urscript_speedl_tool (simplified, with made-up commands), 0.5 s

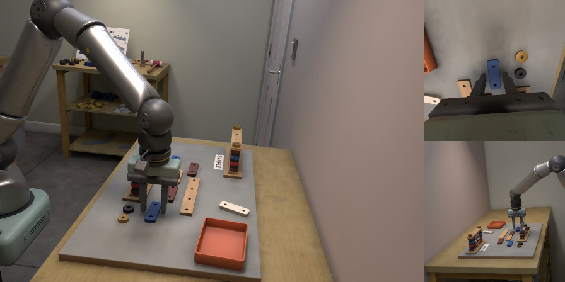R -99 463 699, 0 100 0, -100 0 8, 37. Base. Camera 501, 3 38 93, 100 -8 0

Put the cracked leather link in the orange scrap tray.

speedl(in_tool([-0.027, 0.010, -0.172, 0.00, 0.00, 0.00]), a=5)
rq_move(169)
set_base([0.000, 0.000, 0.000])
